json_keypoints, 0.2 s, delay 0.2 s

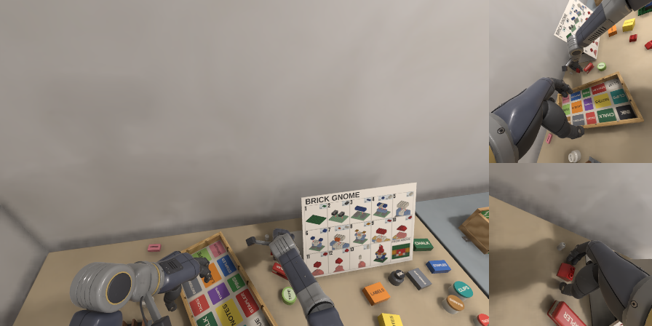R 563 -204 18, 0 0 -100, 94 -34 0, 48, tips 15 15 124, 23 78 125, 7 78 125, -10 40 66, -22 39 59. L 362 79 265, 0 0 -100, -63 78 0, 75, tips 15 -2 124, 24 -92 125, 6 -92 125, -10 -41 66, -21 -40 59. Base. Camera 117 -13 853, 75 -12 -65, -15 -99 0
{"right": {"points": [562.7, -204.7, 137.9, 530.9, -192.7, 17.9, 594.6, -215.9, 17.8], "thumb": [14.9, 15.0, 124.3], "index": [23.5, 77.8, 125.2], "middle": [6.7, 77.8, 125.0], "ring": [-9.7, 40.1, 65.7], "little": [-21.6, 39.4, 59.3]}, "left": {"points": [361.7, 78.7, 385.3, 331.9, 116.1, 265.4, 391.4, 41.9, 265.2], "thumb": [14.8, -1.5, 123.9], "index": [23.9, -91.6, 125.1], "middle": [6.5, -91.7, 125.1], "ring": [-10.1, -40.7, 65.8], "little": [-21.3, -39.5, 59.3]}, "base": [0.0, 0.0, 0.000]}

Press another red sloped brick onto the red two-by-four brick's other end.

{"right": {"points": [562.2, -204.1, 137.6, 535.0, -193.9, 17.6, 589.5, -213.8, 17.6], "thumb": [14.9, 20.0, 124.3], "index": [23.5, 72.8, 125.2], "middle": [6.7, 72.8, 125.0], "ring": [-9.7, 40.1, 65.8], "little": [-21.5, 39.4, 59.3]}, "left": {"points": [361.4, 78.9, 385.3, 331.7, 116.1, 265.4, 391.1, 42.1, 265.3], "thumb": [14.9, -1.7, 124.0], "index": [23.9, -91.4, 125.1], "little": [-21.4, -39.6, 58.6]}, "base": [0.0, -0.2, 0.000]}
